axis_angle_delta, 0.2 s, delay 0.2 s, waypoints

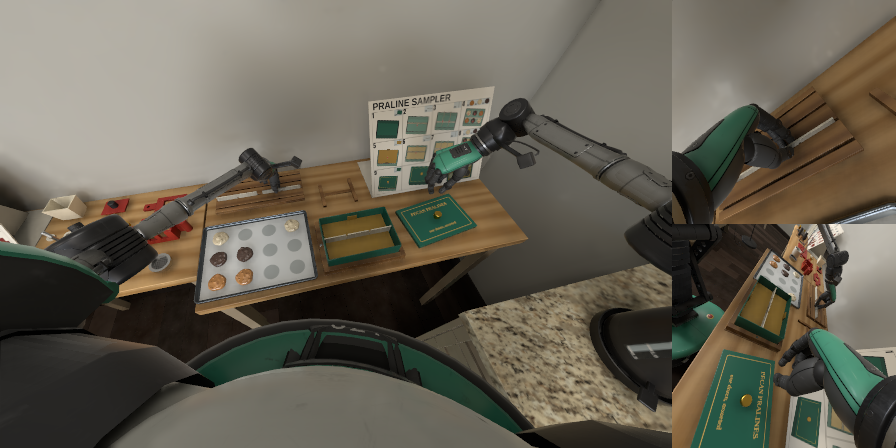R 533 -209 150, 0 -1 -100, -18 98 -1, 4, tips 15 34 125, 16 61 126, 6 44 74, -10 40 66, -21 39 59. L 582 294 33, -1 1 -100, -94 -35 0, 0, tips 15 -38 125, 24 -54 126, 6 -53 126, -10 -41 66, -22 -39 59. Base. Head 8 56. Camera 73 10 610, 55 8 -83, 14 -99 0

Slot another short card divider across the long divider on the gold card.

right position: 0.0 -0.1 0.0; rotation: -0.20 0.04 -0.98 0.8; gripper: 0.4; thumb: 0.0 0.0 0.0; index: 0.0 0.0 0.0; middle: -0.1 0.0 -0.1; ring: 0.0 0.0 0.0; little: 0.0 0.0 0.0
left position: 0.0 0.0 1.0; rotation: -0.68 -0.05 0.73 0.7; thumb: 0.2 -1.6 -0.6; index: -0.2 0.6 -0.3; middle: -0.1 0.7 -0.5; ring: 0.0 0.0 -0.5; little: 0.2 0.0 -0.4
base: 0.0 0.0 0.0
